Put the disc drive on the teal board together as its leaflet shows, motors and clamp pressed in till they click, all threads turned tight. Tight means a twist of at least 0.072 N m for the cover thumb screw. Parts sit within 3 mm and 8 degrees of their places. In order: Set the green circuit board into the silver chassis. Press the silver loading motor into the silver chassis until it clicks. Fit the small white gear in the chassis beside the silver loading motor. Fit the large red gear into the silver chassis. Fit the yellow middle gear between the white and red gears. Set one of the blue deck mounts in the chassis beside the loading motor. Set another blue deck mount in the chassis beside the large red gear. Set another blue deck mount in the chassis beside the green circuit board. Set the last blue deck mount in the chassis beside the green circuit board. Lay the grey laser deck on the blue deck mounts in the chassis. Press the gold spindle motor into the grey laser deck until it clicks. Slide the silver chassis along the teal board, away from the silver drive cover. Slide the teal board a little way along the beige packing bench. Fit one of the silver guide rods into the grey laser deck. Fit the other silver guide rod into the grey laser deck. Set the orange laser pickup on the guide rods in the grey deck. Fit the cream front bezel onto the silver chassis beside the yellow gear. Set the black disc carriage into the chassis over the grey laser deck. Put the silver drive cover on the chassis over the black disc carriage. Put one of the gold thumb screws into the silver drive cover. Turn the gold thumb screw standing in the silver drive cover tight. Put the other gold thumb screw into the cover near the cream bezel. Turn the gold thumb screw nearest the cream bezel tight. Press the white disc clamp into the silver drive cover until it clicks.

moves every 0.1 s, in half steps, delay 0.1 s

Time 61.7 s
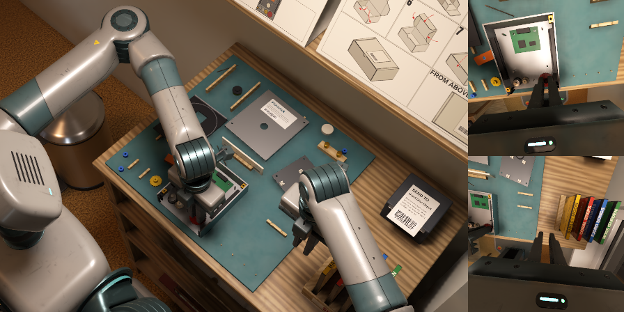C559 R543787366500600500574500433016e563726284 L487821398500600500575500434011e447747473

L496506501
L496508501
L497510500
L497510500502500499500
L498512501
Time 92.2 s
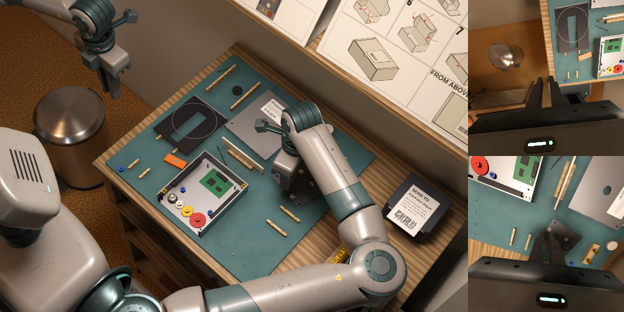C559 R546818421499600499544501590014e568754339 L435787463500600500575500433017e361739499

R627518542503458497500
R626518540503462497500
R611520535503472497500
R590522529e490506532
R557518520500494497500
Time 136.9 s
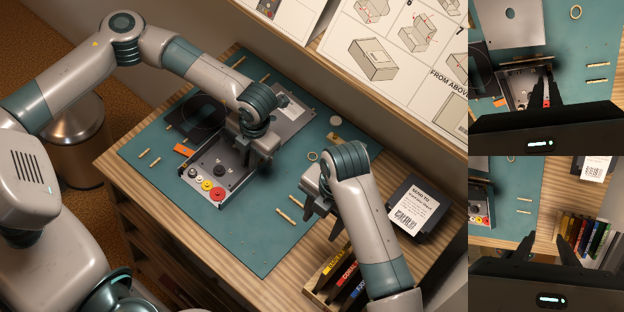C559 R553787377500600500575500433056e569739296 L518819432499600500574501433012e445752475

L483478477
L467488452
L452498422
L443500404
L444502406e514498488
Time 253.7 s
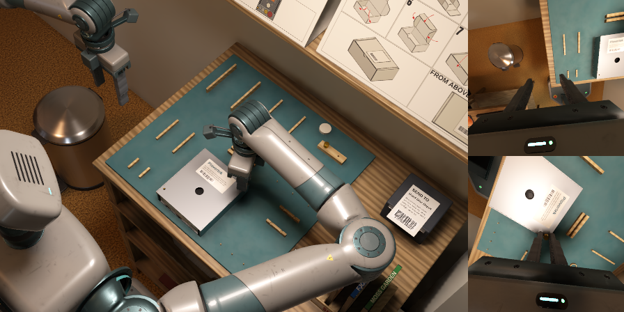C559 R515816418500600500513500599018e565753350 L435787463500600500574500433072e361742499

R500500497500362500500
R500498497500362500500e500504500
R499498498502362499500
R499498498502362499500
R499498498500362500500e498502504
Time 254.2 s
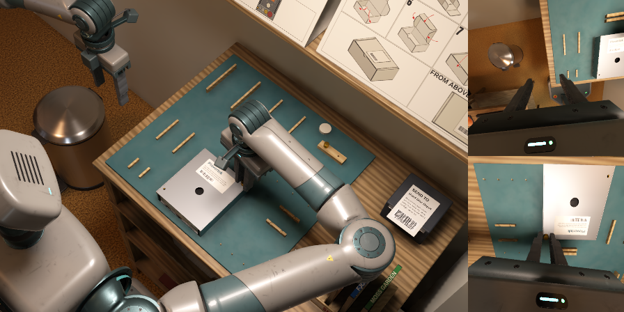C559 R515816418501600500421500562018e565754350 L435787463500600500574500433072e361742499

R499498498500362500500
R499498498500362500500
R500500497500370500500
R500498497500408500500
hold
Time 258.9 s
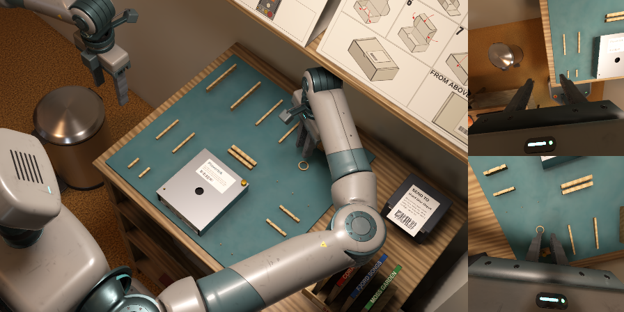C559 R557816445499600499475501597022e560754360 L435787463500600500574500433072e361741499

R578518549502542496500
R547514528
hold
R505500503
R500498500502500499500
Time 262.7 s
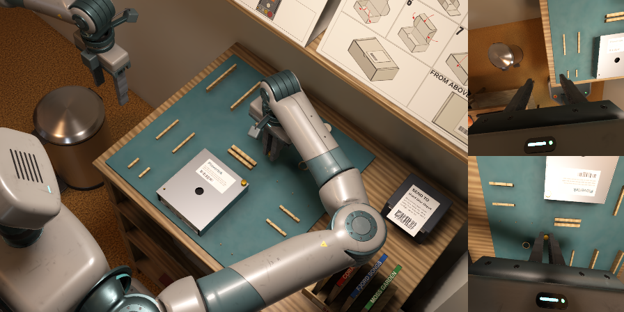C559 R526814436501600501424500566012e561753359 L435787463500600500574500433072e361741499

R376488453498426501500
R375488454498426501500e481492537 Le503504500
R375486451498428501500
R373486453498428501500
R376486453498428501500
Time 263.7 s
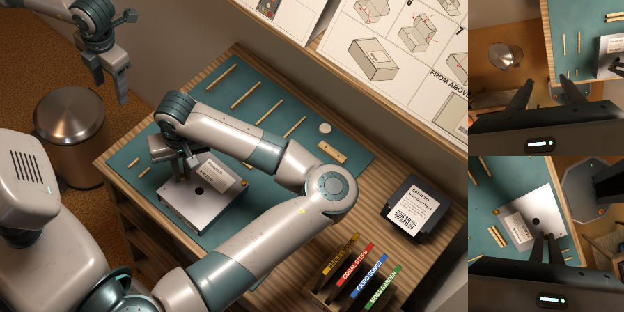C559 R473809417501600501406501465012e547750381 L435787463500600500574500433072e361741499

R465506483498488501500
hold
R497500497
hold
hold
R499500498
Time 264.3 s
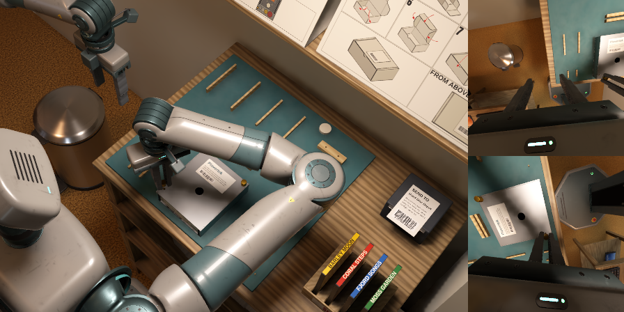C559 R467810415500600500409500458012e545751384 L435787463500600500574500433072e361741499

R498502501502502499500
R498506501
R498508501502502499500
R500510500
R502510499
R500510497
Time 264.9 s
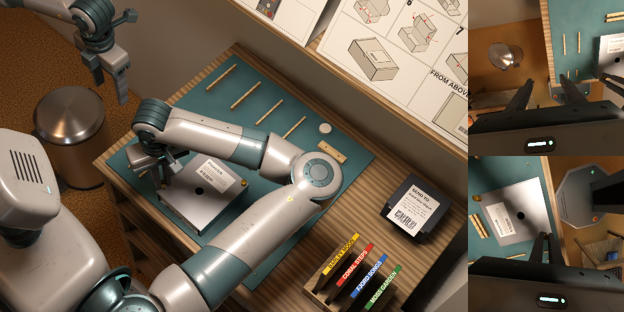C559 R466812415501600500409501459012e544752384 L435787463500600500574500433072e361741499

R500510497
R500512497
R500512497
R500512497
R500510497
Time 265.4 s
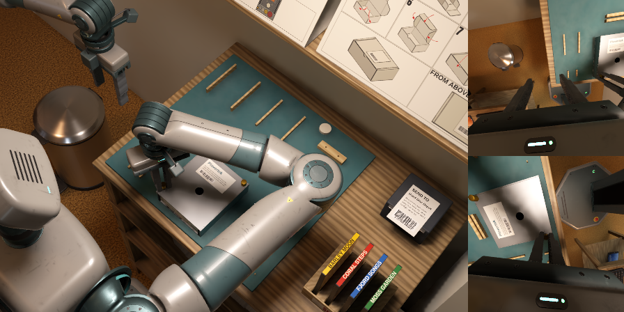C559 R467815415501600500409501459012e544754384 L435787463500600500574500433072e361741499

R499508498
R500498497
hold
hold
hold
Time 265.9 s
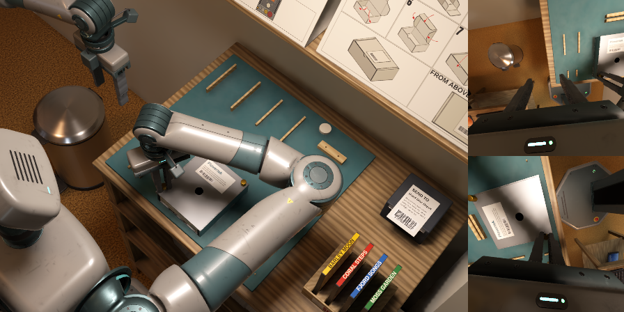C559 R467816415501600500409501459012e544754384 L435787463500600500574500433072e361741499

hold
hold
hold
hold
hold
hold
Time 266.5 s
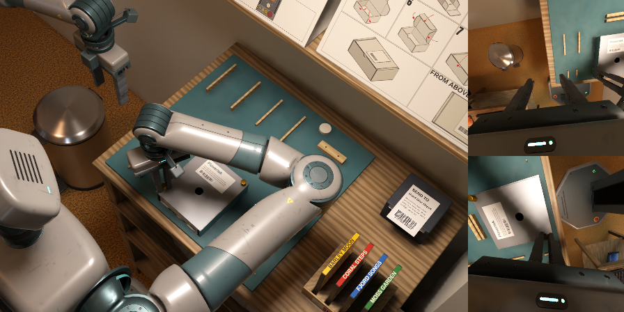C559 R467816415501600501409501459012e544754384 L435787463500600500574500433072e361741499

hold
hold
hold
R499500498500546500500
R499500498500594500500
R499502498501628502500
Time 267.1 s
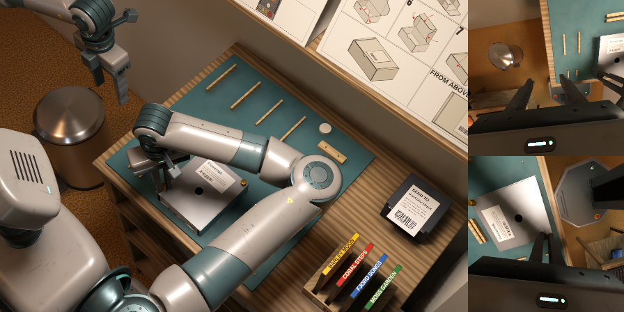C559 R467816415501600500402501480012e544754384 L435787463500600500574500433072e361741499

R499502498501638502500
R499502498501640502500
R499502498501640502500
R499500498501640502500
R499500498501640502500
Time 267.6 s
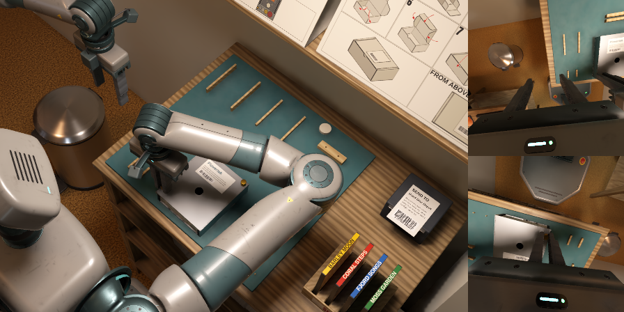C559 R467816415501600500433500574012e544753384 L435787463500600500574500433072e361741499

R499500498501640502500
R499500498501640502500
R499500498501638502500
R499500498501640502500
R499500498503640500500
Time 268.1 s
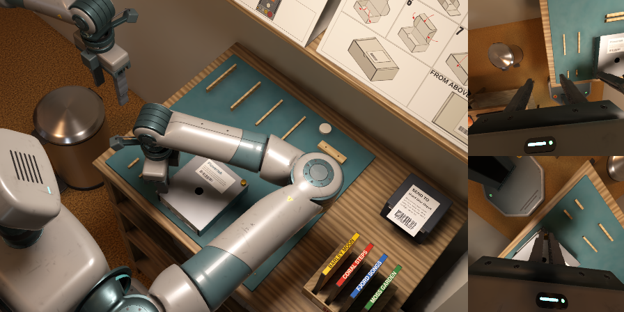C559 R467816415501600500530500595012e545751384 L435787463500600500574500433072e361741499

R499500498503640500500
R499500498501640502500
R499500498501640502500
R499500498501640502500
R499500498501640502500
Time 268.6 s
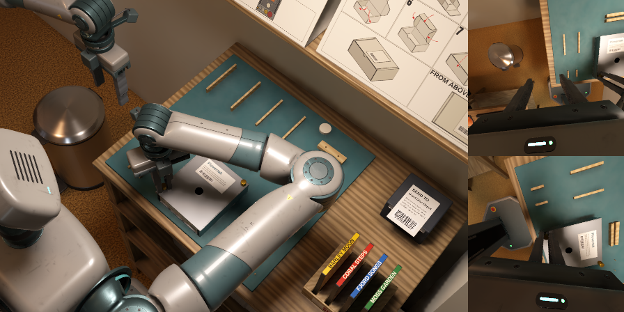C559 R467816415501600500598499521012e544750384 L435787463500600500574500433072e361741499

R499500498501640502500
R499500498501640502500
R500500500501638502500
R500500500503638500500
R500500500503640500500
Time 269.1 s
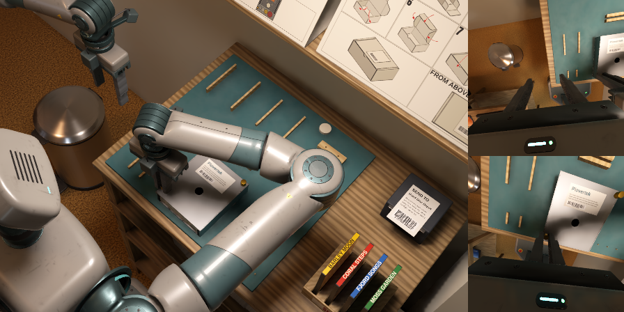C559 R467816415501600500568499426012e544748384 L435787463500600500574500433072e361741499

R499500498503632500500e505488496
R499500498501594502500
R499500498501550502500
hold
hold
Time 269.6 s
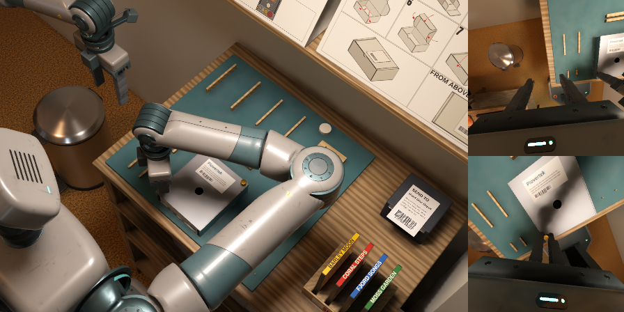C559 R467816415501600500511500401012e544746384 L435787463500600500574500433072e361741499

hold
R500498497500500500500
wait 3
R500498497500500500510
R500498497500500500506
R500498497500496500500
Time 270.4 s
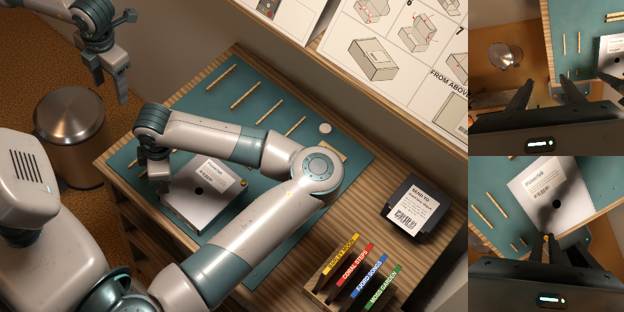C559 R467816415501600500511500401021e544746384 L435787463500600500574500433072e361741499

R499500498503462500500
R499502498503418500500
R499502498500382500500
R500500497500366500500
R500498497499360498500
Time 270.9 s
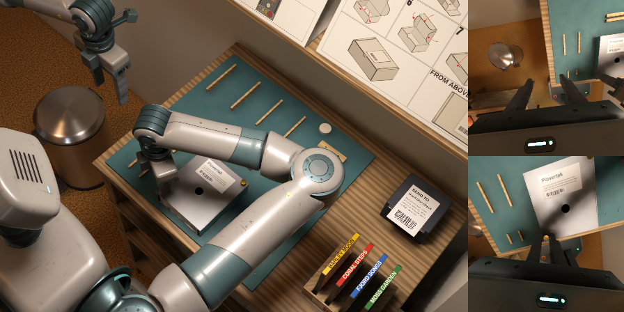C559 R466816415500600501556500417018e545748384 L435787463500600500574500433072e361741499

R500498497500358500500
R500498497502358499500
R500500497500358500500
R500500497502358499500
R502500499500358497500
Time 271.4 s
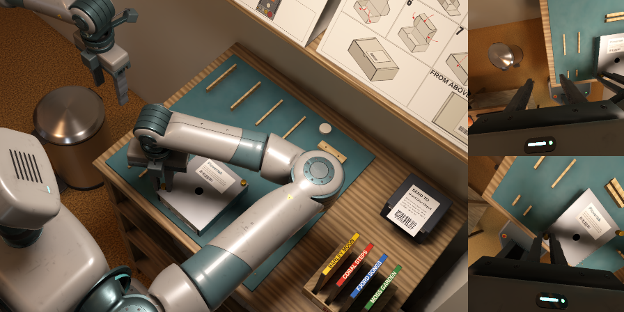C559 R466816415500600501600500508018e545750384 L435787463500600500574500433072e361741499

R500498497500358497500
R500498497499358498500
R499498498500360500500
R499498498500360500500
R500498497502358499500
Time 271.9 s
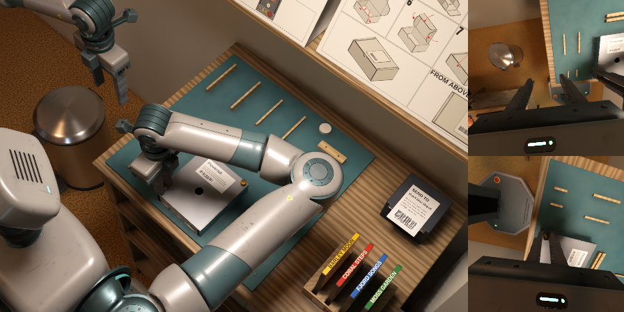C559 R466816415500600500542499591018e545752384 L435787463500600500574500433072e361741499

R500498497502358499500
R500498497500358500500
R500498497500358500500
R500500497500358500500
R500500497502358499500e502504499
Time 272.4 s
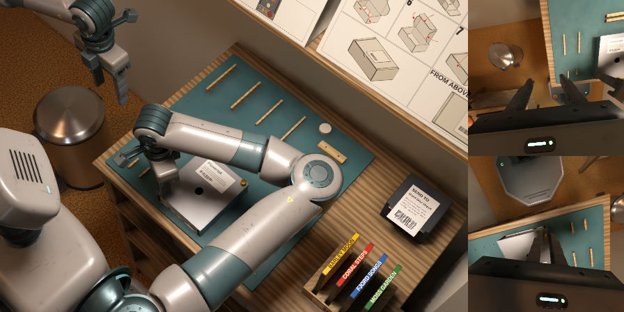C559 R466816415500600500441500581018e545754384 L435787463500600500574500433072e361741499

R500500497502358499500
R500498497502358499500
R499498498499358498500
R499498498499358498500
R499498498500358500500
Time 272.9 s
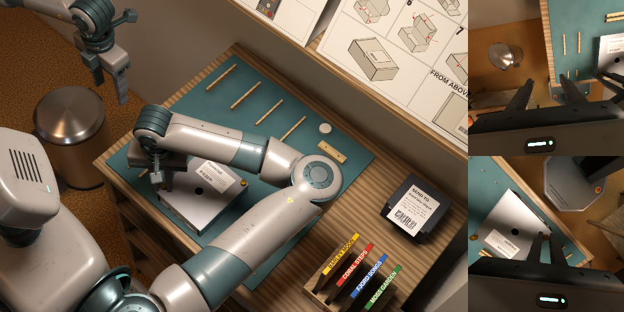C559 R466816415501600501401501488018e544754384 L435787463500600500574500433072e361741499

R500498497500360500500
R502498496500392500500
R500498497500438500500
hold
hold
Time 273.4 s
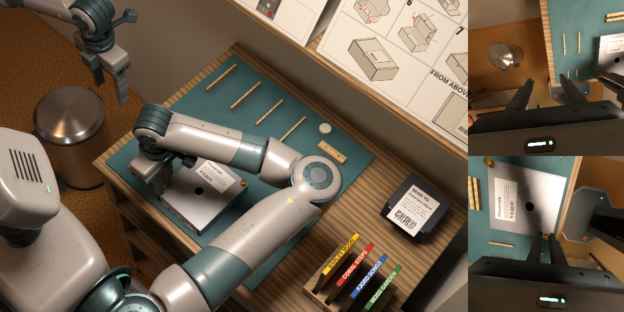C559 R466816415500600501439501421018e544755384 L435787463500600500574500433072e361741499

hold
R500500497500500500482
hold
hold
hold
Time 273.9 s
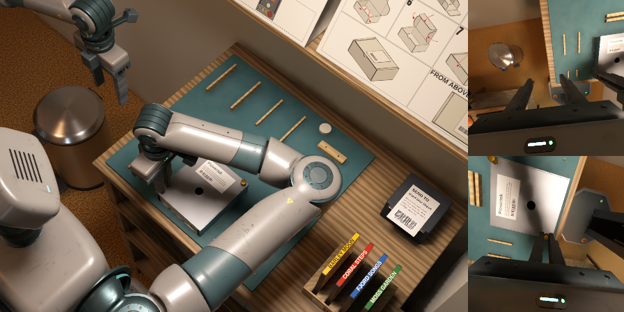C559 R466816415500600500440501420012e544755384 L435787463500600500574500433072e361741499

R500500497502502499500
R500500497500534500500
R500500497500580500500
R500500497500618500500
R500500497500636500500
R500500497501640502500
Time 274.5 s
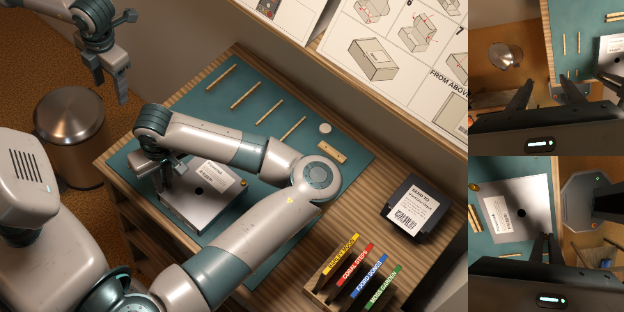C559 R466816415501600500406501466012e544755384 L435787463500600500574500433072e361741499

R500500497501642502500
R500498497501642502500
R499498496500642500500
R499498496501642502500
R497498497501642502500
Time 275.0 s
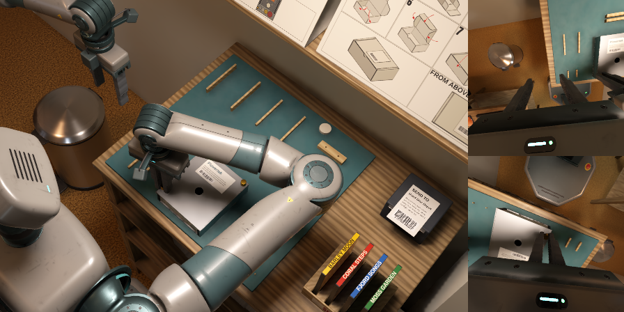C559 R467816415501600501425500566012e544754384 L435787463500600500574500433072e361741499

R497498497501642502500e503492497
R497498497501642502500
R497498497501642502500
R497498497501642502500
R499498498501642502500
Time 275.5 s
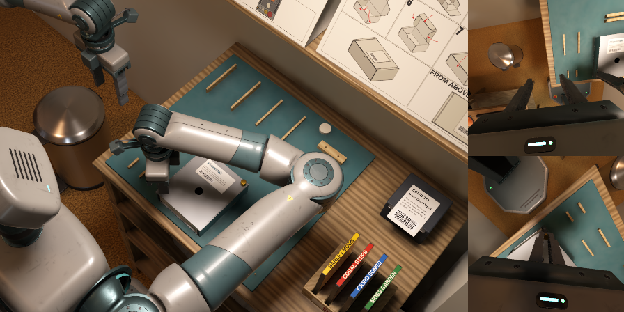C559 R467816415501600500521499598012e544752384 L435787463500600500574500433072e361741499

R497498500501642502500
R497498500501642502500
R497498500501642502500
R497498500503642500500e503490497
R498498501503642500500
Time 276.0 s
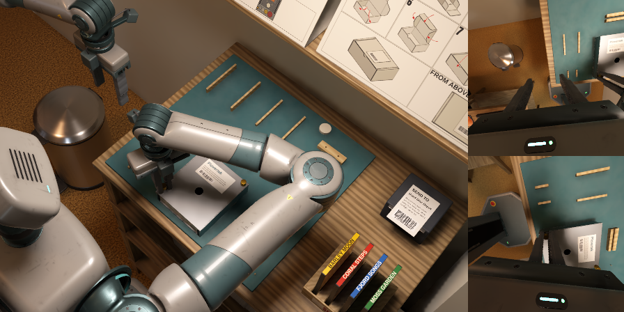C559 R467816415501600500596499530012e544750384 L435787463500600500574500433072e361741499

R498498501503642500500
R500498500503642500500
R500498500503642500500
R500498500503642500500
R500498500503642500500
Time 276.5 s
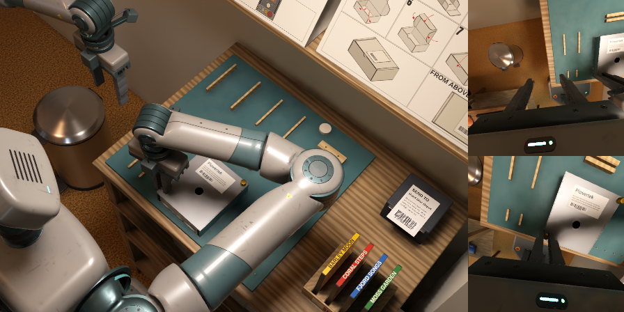C559 R466816415501600500572499431012e544748384 L435787463500600500574500433072e361741499

R500498500503640500500
R500498500503608500500
R502498499503562500500
hold
R502498499
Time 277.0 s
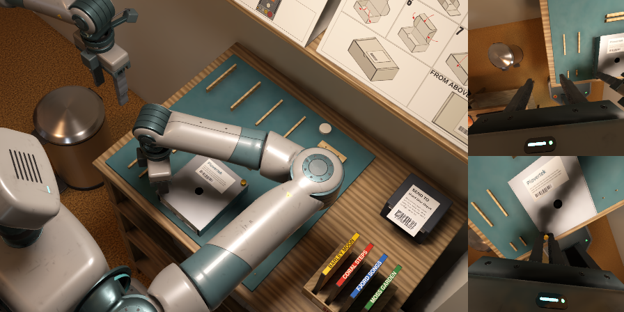C559 R466816415500600500512500401012e544747384 L435787463500600500574500433072e361741499

hold
R502498499500500500510
R502498499500500500506
R500498497500498500500
R500498497502466499500
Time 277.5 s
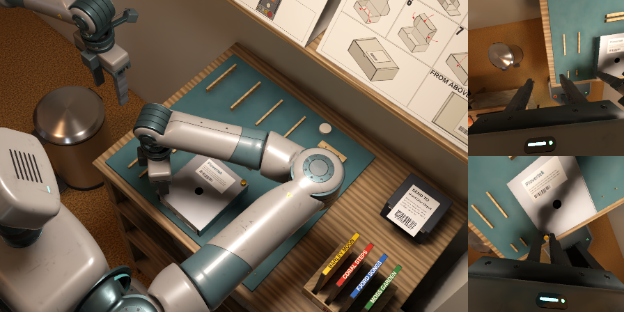C559 R467816415500600500511500401018e545747384 L435787463500600500574500433072e361741499

R500498497502420499500
R500498497500380500500
R500500497500364500500
R500500497500360500500
R499498498502358499500
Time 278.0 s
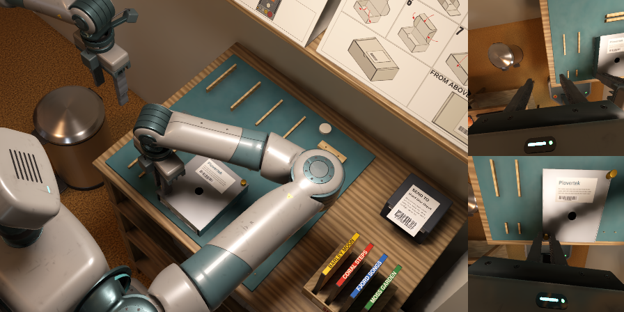C559 R467816415500600501579500438018e545749384 L435787463500600500574500433072e361741499

R499498498502358499500
R499498498499358498500
R500498497499358498500
R500498497499358498500e498500501
R500498497500358500500
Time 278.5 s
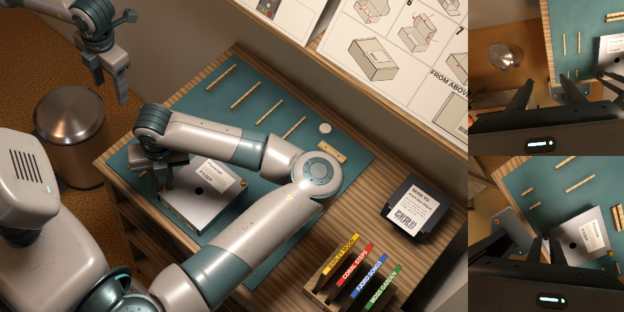C559 R466816415500600500592499539018e545751384 L435787463500600500574500433072e361741499

R500500497502358499500
R500500497502358499500
R500498497502358499500
R500498497500358500500
R500498497500360500500
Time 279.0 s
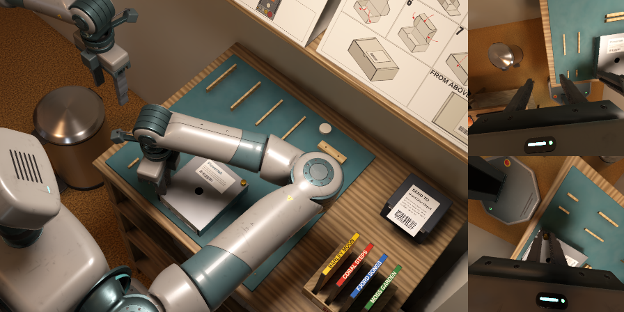C559 R466816415500600501511499599018e545752384 L435787463500600500574500433072e361741499

R500500497499360498500
R500498497502358499500
R499498498502358499500
R500498497500358500500
R500498497499358498500
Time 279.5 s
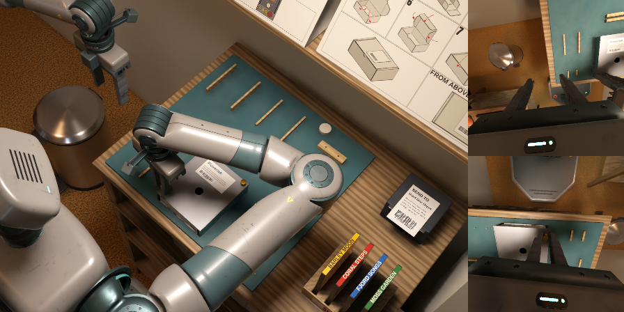C559 R466816415500600501419500559018e545753384 L435787463500600500574500433072e361741499

R500498497499358498500
R499498498500358500500
R499500498500358500500
R500500497500358500500
R500498497500360500500
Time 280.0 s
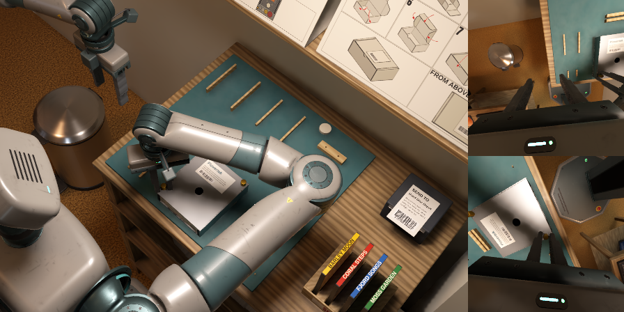C559 R466816415501600500409501458018e544755384 L435787463500600500574500433072e361741499

R500498497500392500500
R500498497500438500500
hold
hold
hold
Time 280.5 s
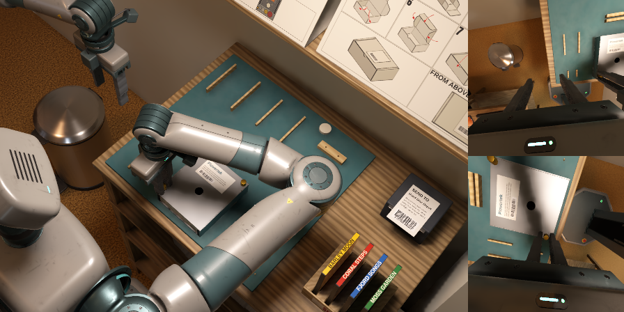C559 R466816415501600500440501420018e544756384 L435787463500600500574500433072e361741499

R500498497500500500482
hold
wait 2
R500498497500502500500
R500498497500534500500
R500498497501580502500
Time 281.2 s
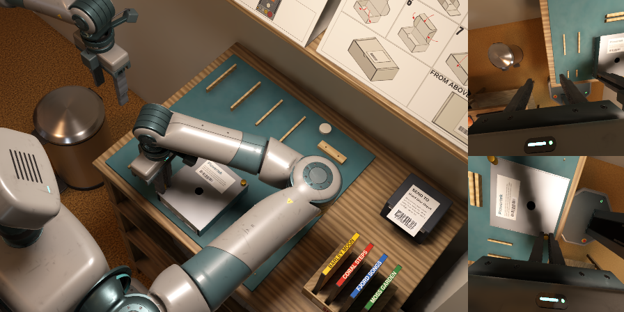C559 R466816415501600500439501421012e544756384 L435787463500600500574500433072e361741499

R500498497501618502500
R500498497501636502500
R500498497500640500500
R500498497500642500500
R500498497500642500500
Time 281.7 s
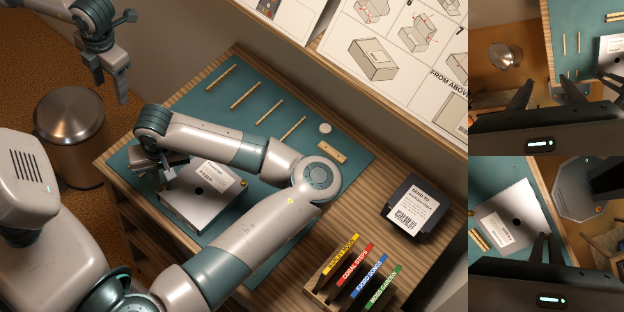C559 R467816415500600501400500497012e545755384 L435787463500600500574500433072e361741499

R500498497500642500500e502490499
R499498498501642502500
R499498498501642502500
R499498498501642502500
R499498498501642502500
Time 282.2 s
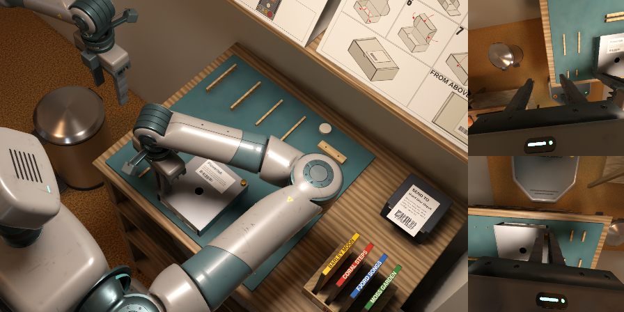C559 R467816415501600500449500586012e545753384 L435787463500600500574500433072e361741499

R499498498501642502500
R499498498501642502500
R499498498501642502500
R499498498501642502500
R499498498501642502500
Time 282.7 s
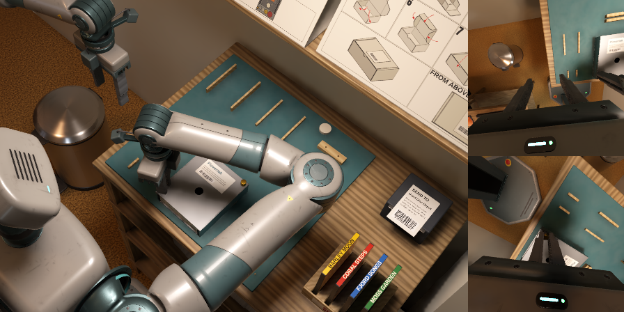C559 R467816415501600500550500586012e545752384 L435787463500600500574500433072e361741499

R499498498503642500500
R499498498503642500500e503490497
R499498498503642500500
R500498500501642502500
R500498500501642502500
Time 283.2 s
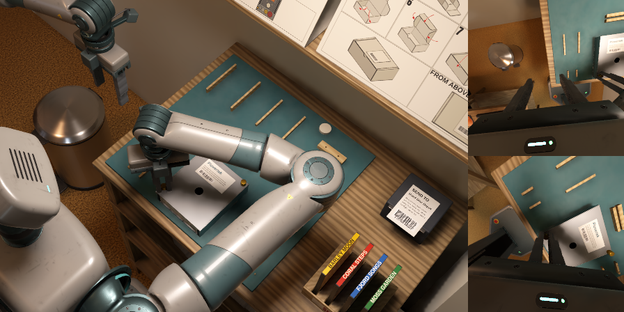C559 R467816415501600501600499498012e544750384 L435787463500600500574500433072e361741499

R500498500501642502500
R500498500501642502500e500488497
R500498500501642502500
R500498500501640502500
R500498500501608502500
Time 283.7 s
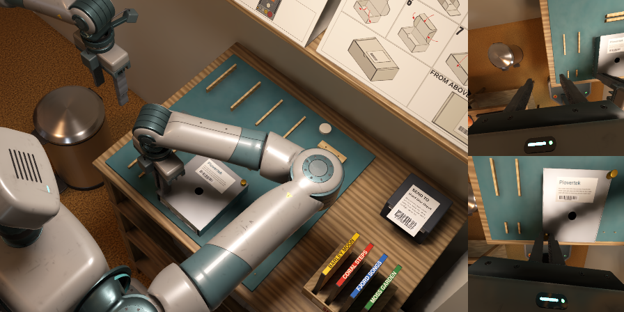C559 R466816415501600500547500412012e544747384 L435787463500600500574500433072e361741499

R502498499503562500500
hold
hold
hold
R500498497500500500510
